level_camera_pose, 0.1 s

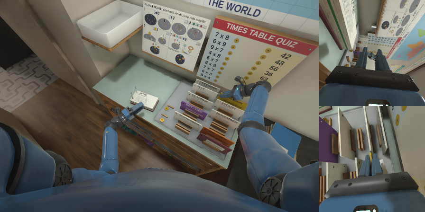R 423 711 523, -54 77 35, 54 0 84, 8. L -114 708 438, 77 -6 63, -2 -100 -6, 28. Base. Camera 821, 0 85 52, 100 0 0
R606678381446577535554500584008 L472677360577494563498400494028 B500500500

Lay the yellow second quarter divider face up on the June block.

R608668379446577535554500584000 L474675359580487559495401486032
